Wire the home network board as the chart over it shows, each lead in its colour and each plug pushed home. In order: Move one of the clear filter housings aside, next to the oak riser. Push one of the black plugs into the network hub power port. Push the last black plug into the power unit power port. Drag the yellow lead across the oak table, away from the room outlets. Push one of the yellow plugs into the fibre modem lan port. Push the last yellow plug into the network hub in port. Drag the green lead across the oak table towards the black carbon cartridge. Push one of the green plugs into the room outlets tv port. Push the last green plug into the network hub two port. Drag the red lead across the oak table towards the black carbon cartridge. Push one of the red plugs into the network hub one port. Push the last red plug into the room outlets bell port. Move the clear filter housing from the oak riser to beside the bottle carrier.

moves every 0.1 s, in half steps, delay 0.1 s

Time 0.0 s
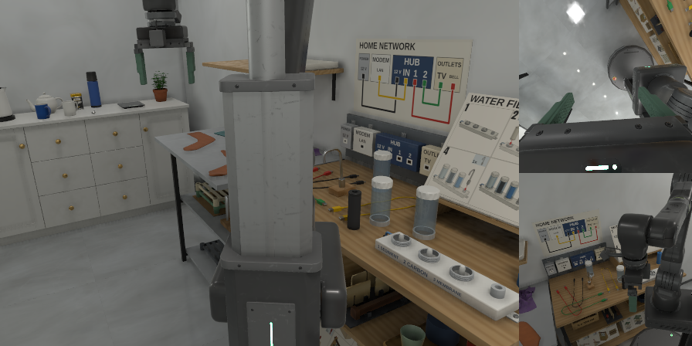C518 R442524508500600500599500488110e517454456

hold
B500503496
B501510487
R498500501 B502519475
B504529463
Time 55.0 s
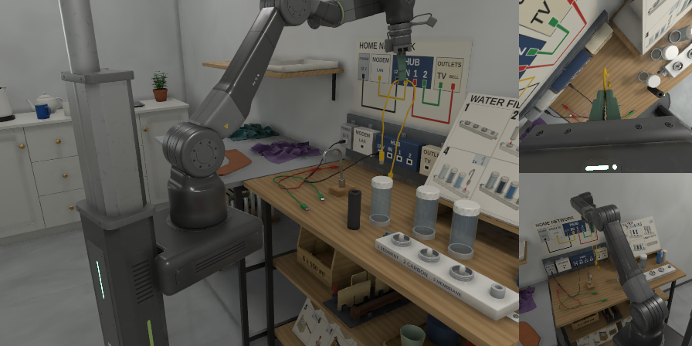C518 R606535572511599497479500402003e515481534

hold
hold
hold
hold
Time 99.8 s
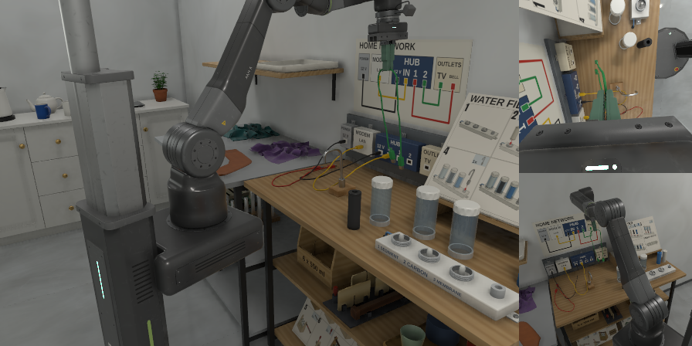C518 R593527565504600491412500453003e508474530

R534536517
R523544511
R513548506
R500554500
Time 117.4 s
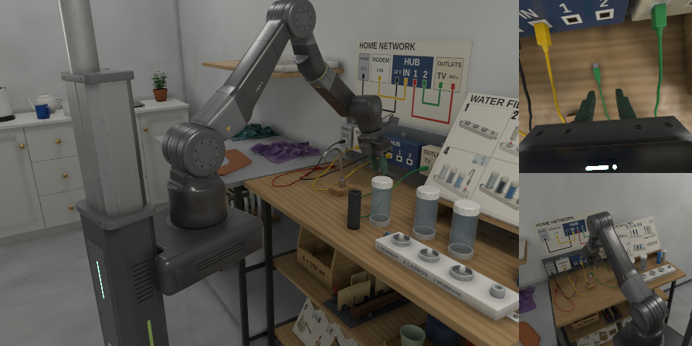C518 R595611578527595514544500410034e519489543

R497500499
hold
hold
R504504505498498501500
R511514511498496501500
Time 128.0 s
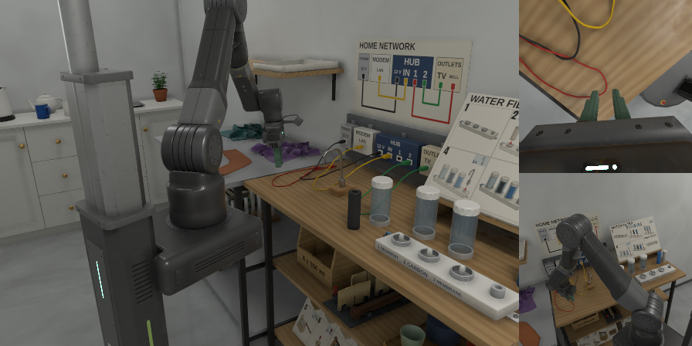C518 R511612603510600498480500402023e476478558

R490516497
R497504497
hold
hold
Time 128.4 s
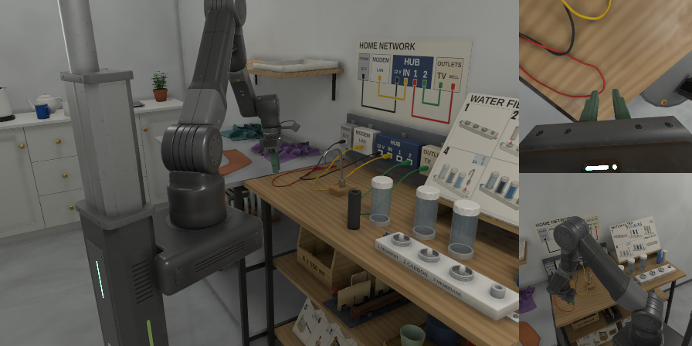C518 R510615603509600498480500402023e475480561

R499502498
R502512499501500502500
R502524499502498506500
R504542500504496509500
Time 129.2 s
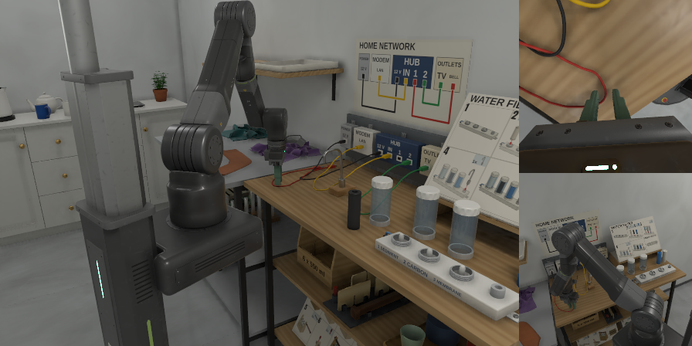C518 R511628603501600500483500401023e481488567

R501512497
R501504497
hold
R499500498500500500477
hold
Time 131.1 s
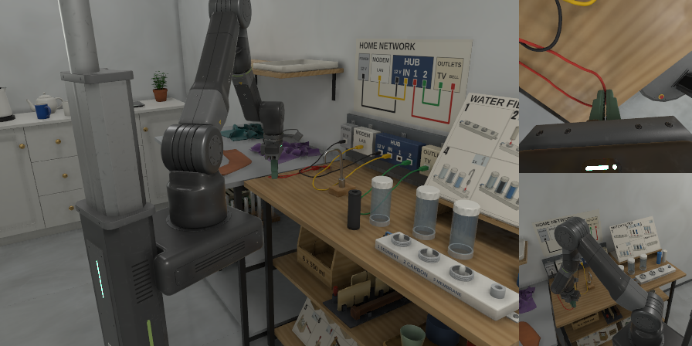C518 R507618597500600500482500402003e478481562

R461416446500504500500
R465414447498506501500
R474410454498508501500
R483406461500508500500
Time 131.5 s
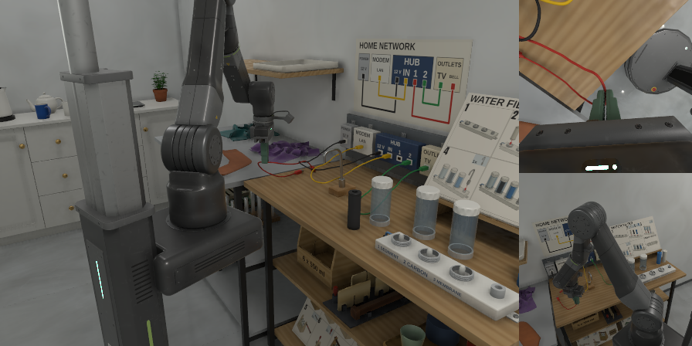C518 R499600586500600500478500403003e470467543

R492402467500510500500
R500398472498512501500
R509396479498512501500
R513394484500512500500
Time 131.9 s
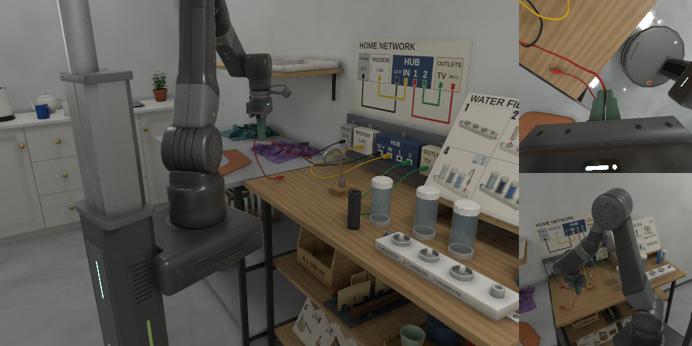C518 R498577580500600500470500405003e465458522

R517394489500512500500
R524396495498512501500
R530398501498512501500
R534400506500512500500
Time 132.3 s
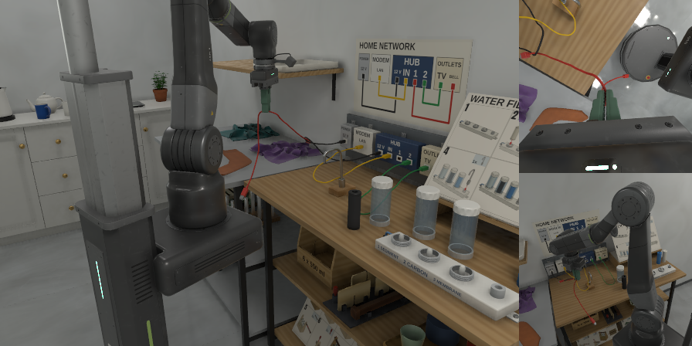C518 R503554578500600500461500408003e461455507

R538404509500512500500
R536410510500512500500
R531424510499510498500
R526438507499508498500
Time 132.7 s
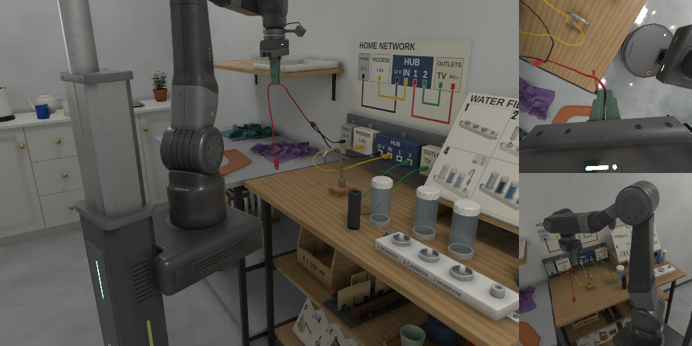C518 R510533581500600500453500412003e461454505

R517458504
R510474503500502500500
R504486500
hold
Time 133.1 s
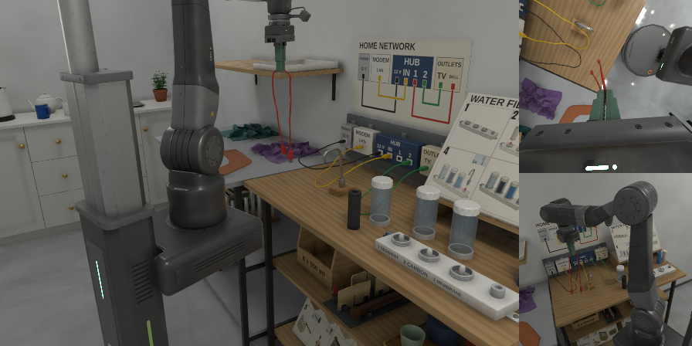C518 R514525582500600500450500413003e462454506

R499500498
hold
hold
hold
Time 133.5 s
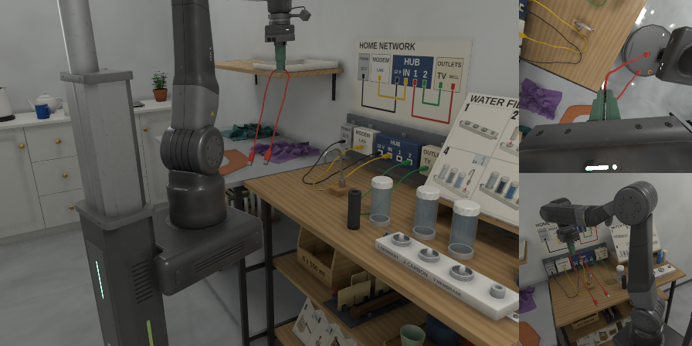C518 R514525582500600500450500413003e462454506

hold
hold
hold
hold
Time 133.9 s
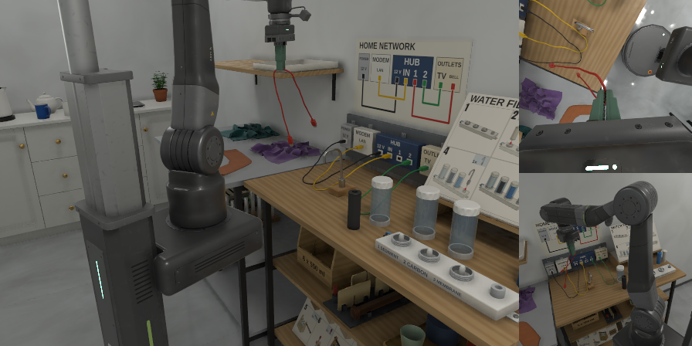C518 R514525582500600500450500413003e462454506

hold
hold
hold
hold
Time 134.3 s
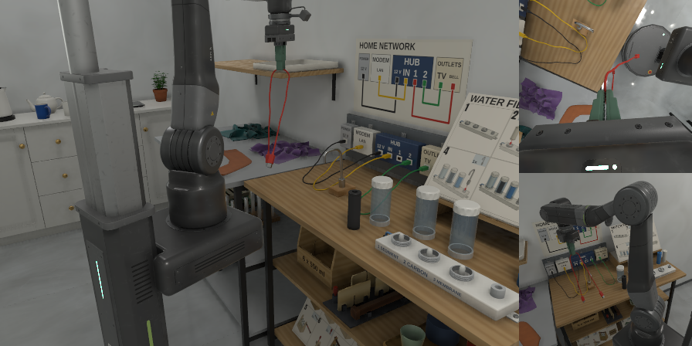C518 R514525582500600500450500413003e462454506

hold
hold
hold
hold
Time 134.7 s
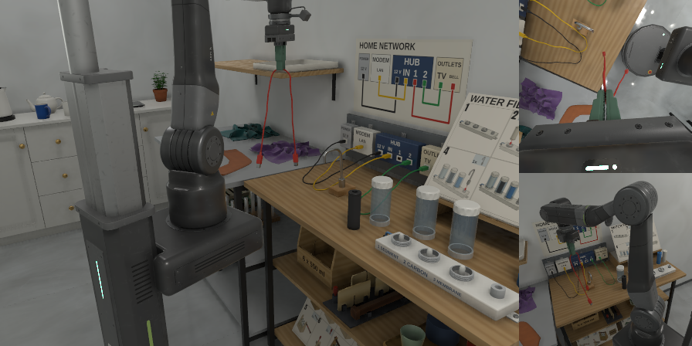C518 R514525582500600500450500413003e462454506

hold
hold
hold
hold
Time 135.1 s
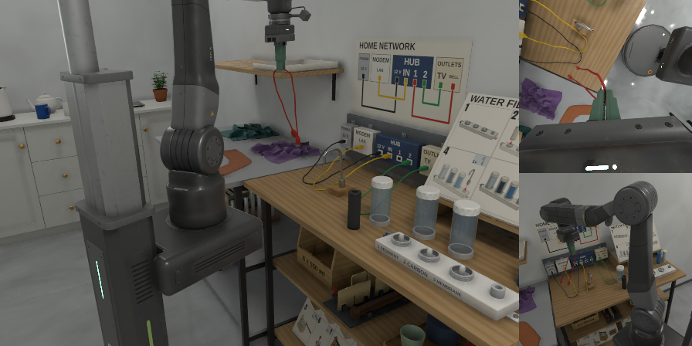C518 R514525582500600500450500413003e462454506

hold
hold
hold
hold
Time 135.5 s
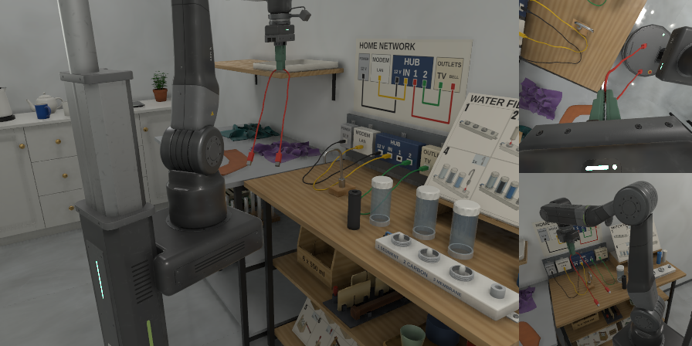C518 R514525582500600500450500413003e462454506

hold
hold
hold
hold
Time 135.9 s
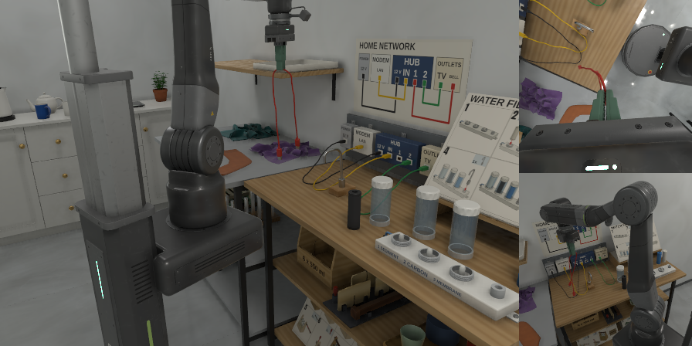C518 R514525582500600500450500413003e462454506

hold
hold
hold
hold
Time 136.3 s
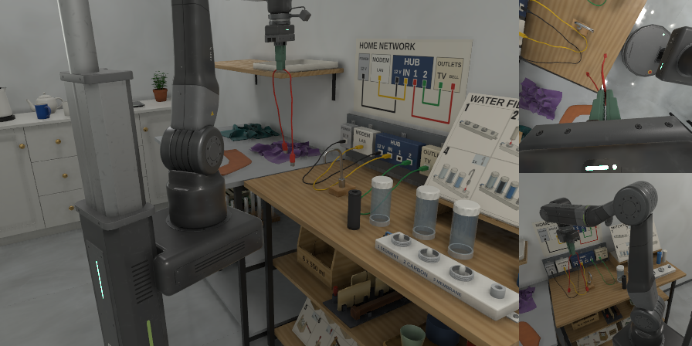C518 R514525582500600500450500413003e462454506

hold
hold
hold
hold
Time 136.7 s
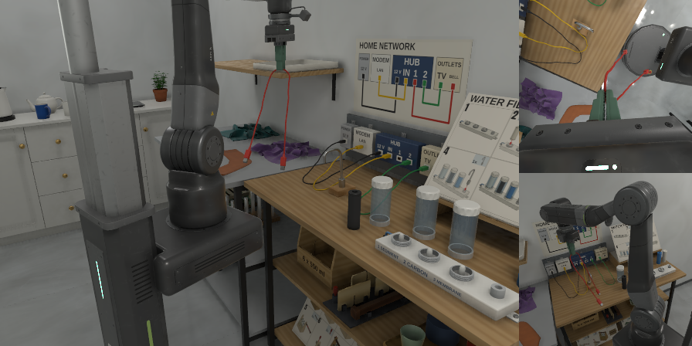C518 R514525582500600500450500413003e462454506

hold
hold
hold
hold
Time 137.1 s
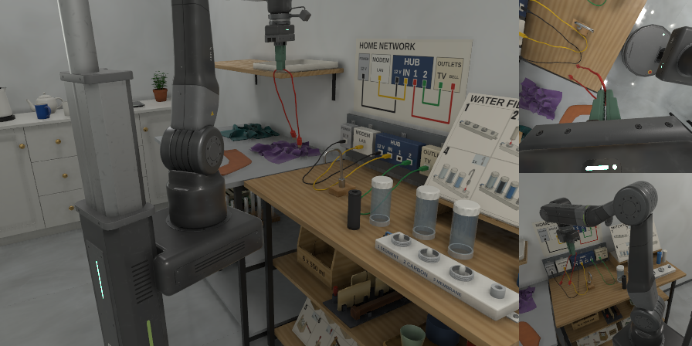C518 R514525582500600500450500413003e462454506

hold
hold
hold
hold
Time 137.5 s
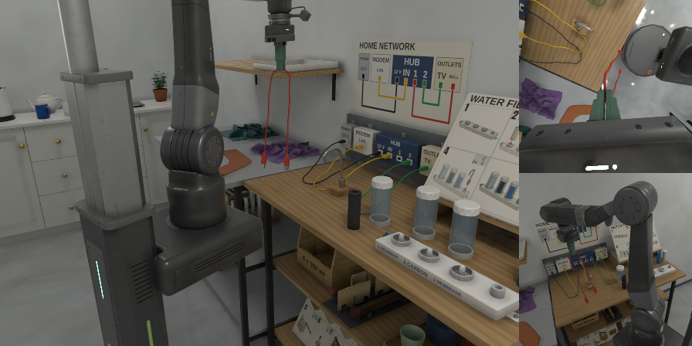C518 R514525582500600500450500413003e462454506

hold
hold
hold
hold
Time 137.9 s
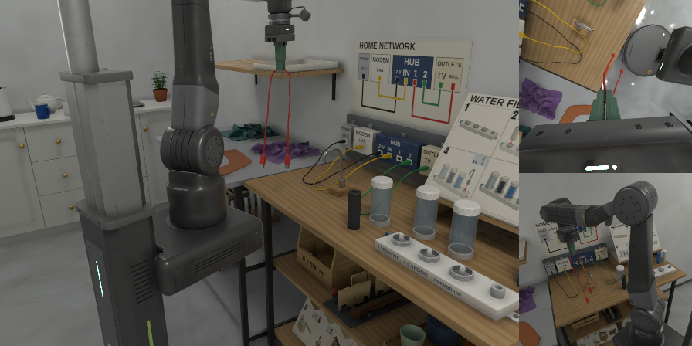C518 R514525582500600500450500413003e462454506

hold
hold
hold
hold
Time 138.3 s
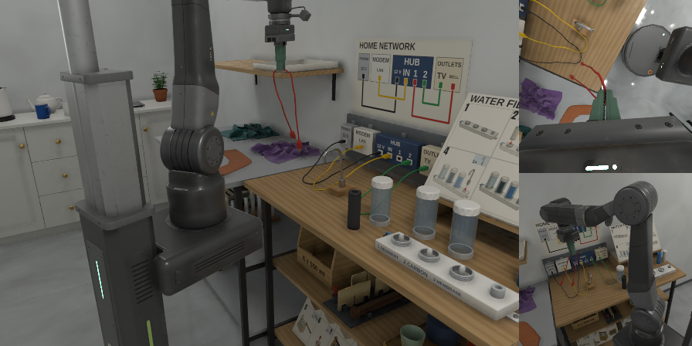C518 R514525582500600500450500413003e462454506

hold
hold
hold
hold
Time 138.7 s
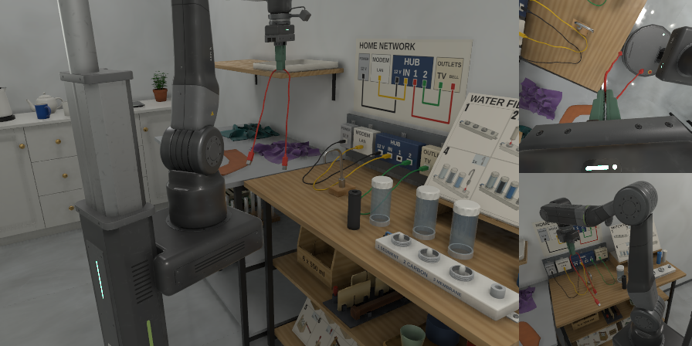C518 R514525582500600500450500413003e462454506

hold
hold
hold
hold
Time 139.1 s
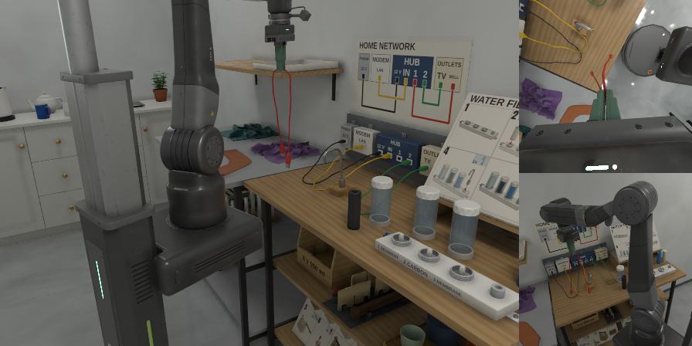C518 R514525582500600500450500413003e462454506

hold
hold
hold
hold
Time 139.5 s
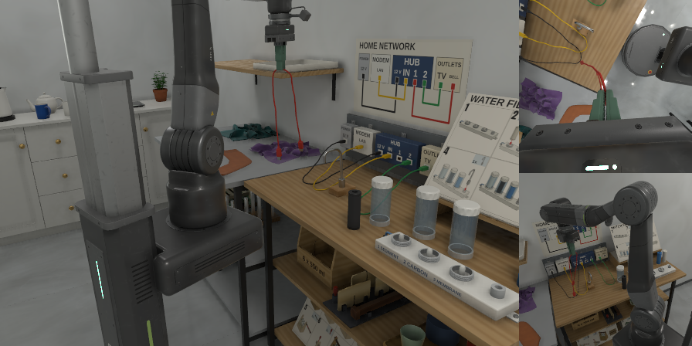C518 R514525582500600500450500413003e462454506

hold
hold
hold
hold
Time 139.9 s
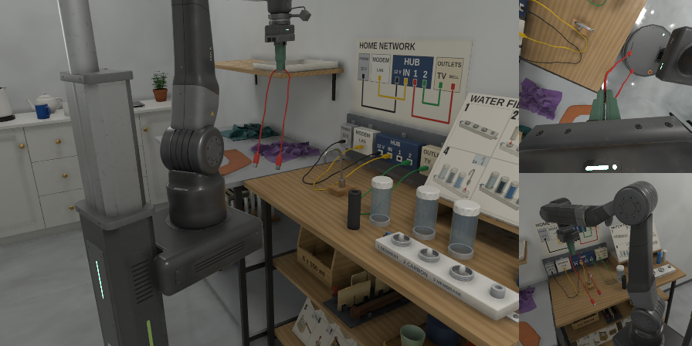C518 R514525582500600500450500413003e462454506

hold
hold
hold
hold
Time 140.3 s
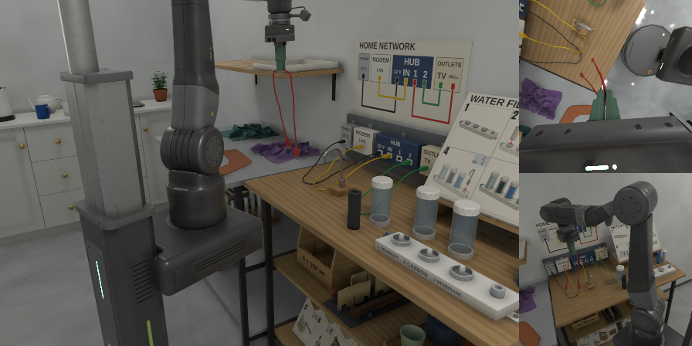C518 R514525582500600500450500413003e462454506

hold
hold
hold
hold
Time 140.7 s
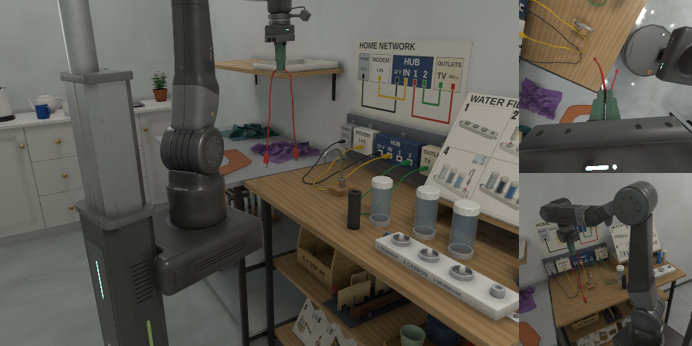C518 R514525582500600500450500413003e462454506

hold
hold
hold
hold
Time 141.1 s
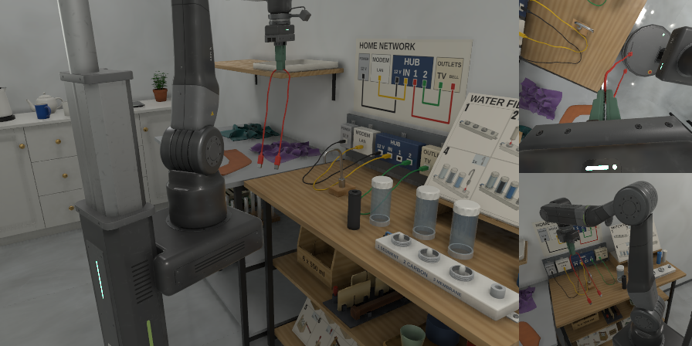C518 R514525582500600500450500413003e462454506

hold
hold
hold
hold
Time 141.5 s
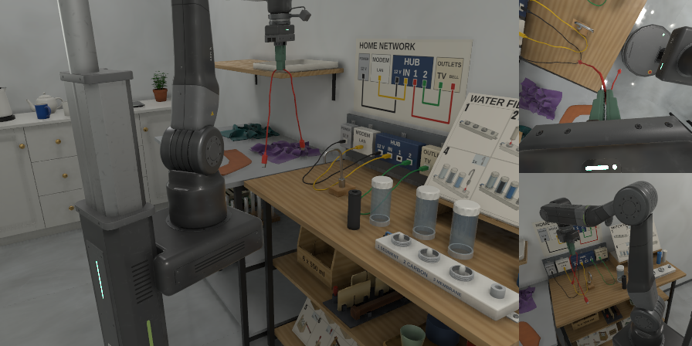C518 R514525582500600500450500413003e462454506

hold
hold
hold
hold
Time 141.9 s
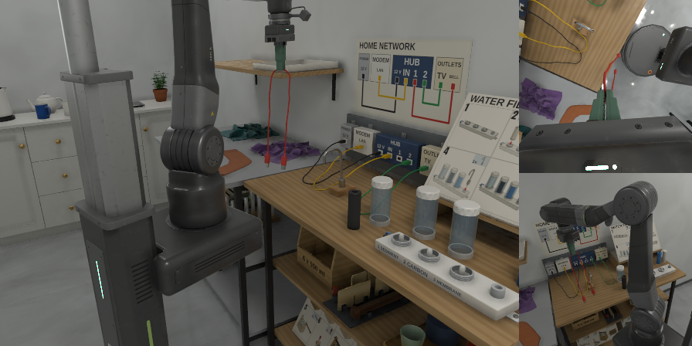C518 R514525582500600500450500413003e462454506

hold
hold
hold
hold
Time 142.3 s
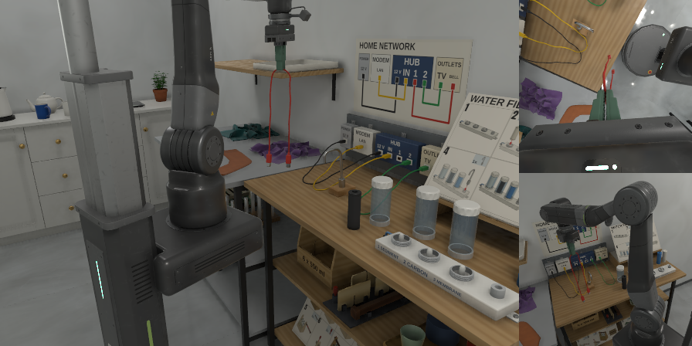C518 R514525582500600500450500413003e462454506

hold
hold
hold
hold
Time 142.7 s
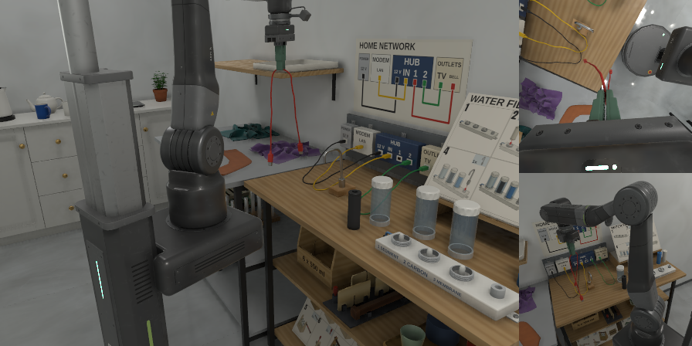C518 R514525582500600500450500413003e462454506

hold
hold
hold
hold
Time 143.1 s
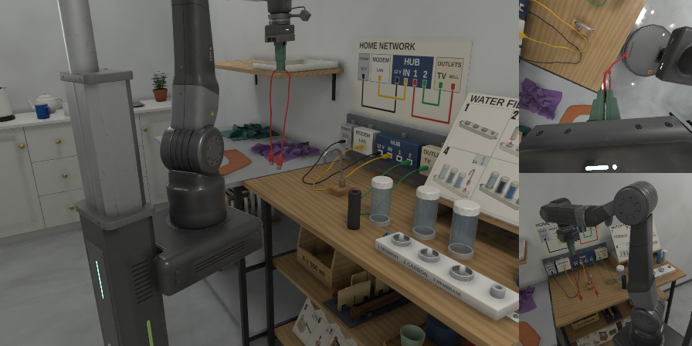C518 R514525582500600500450500413003e462454506

hold
hold
hold
hold
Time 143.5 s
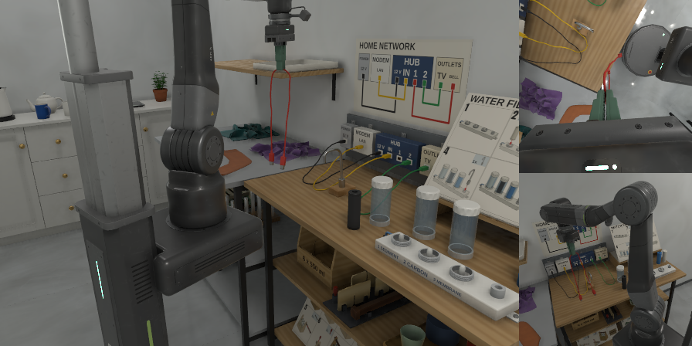C518 R514525582500600500450500413003e462454506

hold
hold
hold
hold
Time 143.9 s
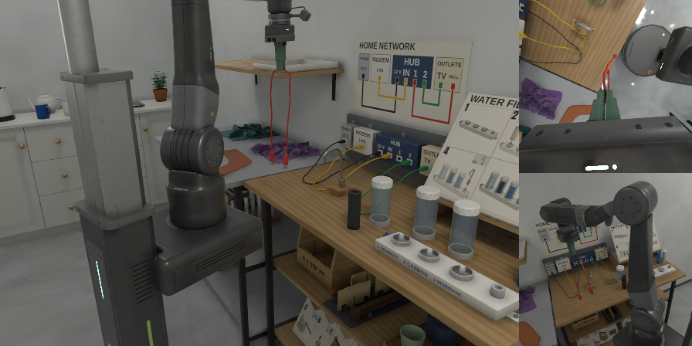C518 R514525582500600500450500413003e462454506

hold
hold
hold
hold
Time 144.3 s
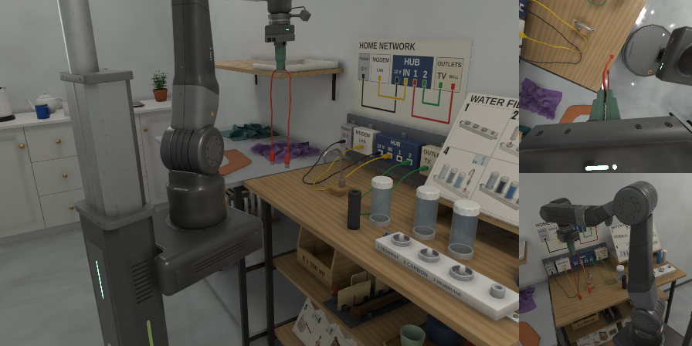C518 R514525582500600500450500413003e462454506

hold
hold
hold
hold
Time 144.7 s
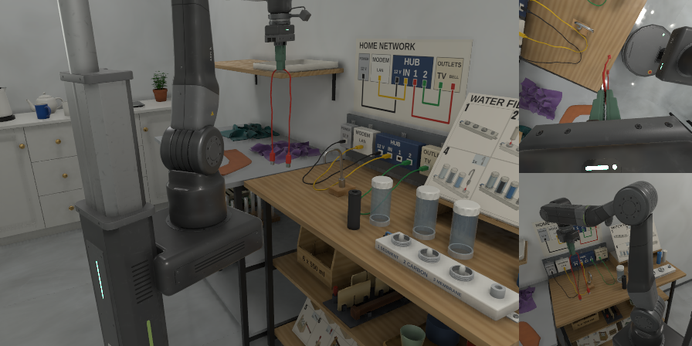C518 R514525582500600500450500413003e462454506

hold
hold
hold
hold
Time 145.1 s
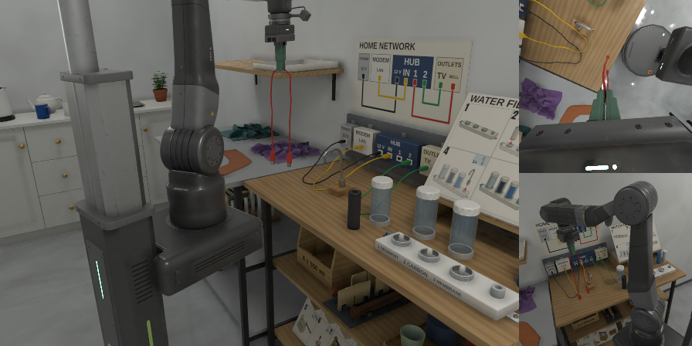C518 R514525582500600500450500413003e462454506

hold
hold
hold
hold
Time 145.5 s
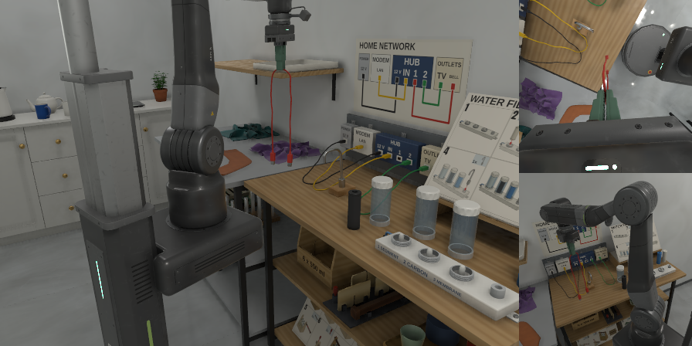C518 R514525582500600500450500413003e462454506

hold
hold
hold
hold
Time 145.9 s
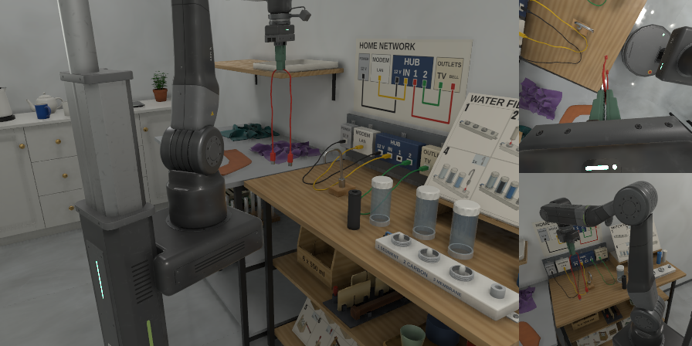C518 R514525582500600500450500413003e462454506

hold
hold
hold
hold
hold
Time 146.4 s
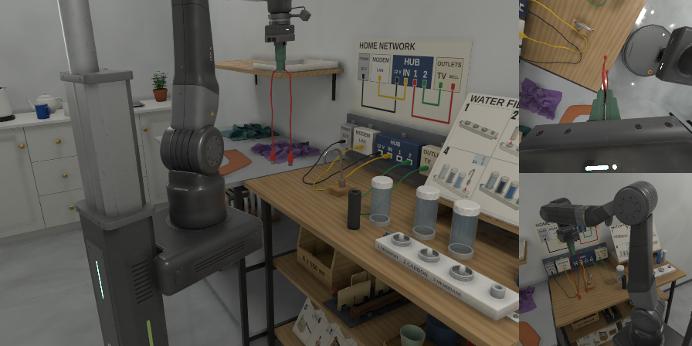C518 R514525582500600500450500413003e462454506

hold
R502498495500502500500
R506498487500506500500
R512498476500508500500
R518498468499512498500
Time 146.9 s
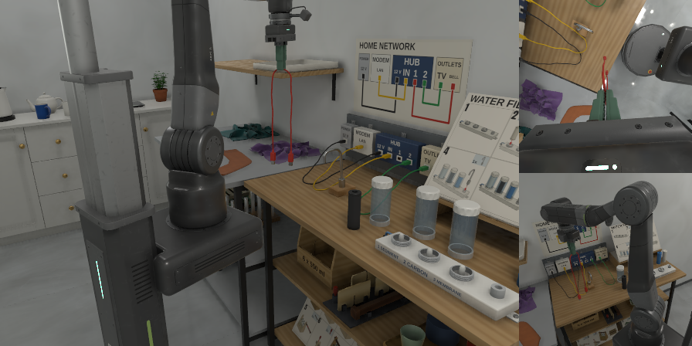C518 R515525581500600500449500414003e462454505

R523498459499516498500
R530498450497518499500
R540496442497522497500
R550496439497524497500
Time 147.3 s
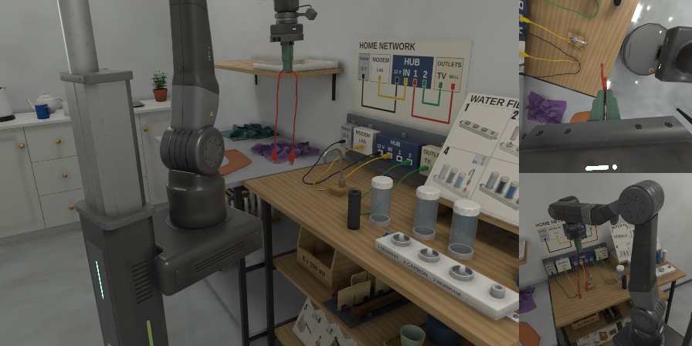C518 R520525572501600499439500420003e461454502

R559498435499526496500
R567498434499528496500
R574496440497526499500
R579498453497524499500
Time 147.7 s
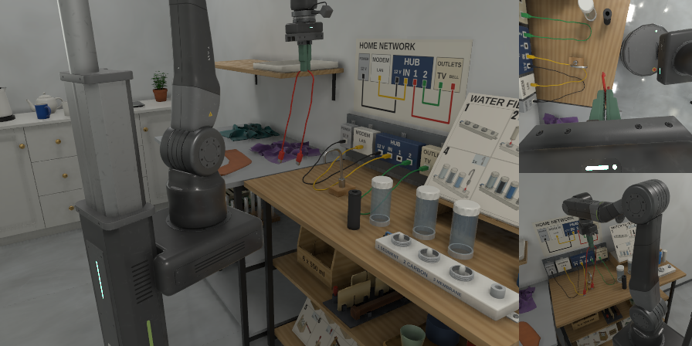C518 R533524558503600498425500434003e462454500

R583500471497520499500
R587498487499516498500
R588500501499514498500
R588500512499512498500
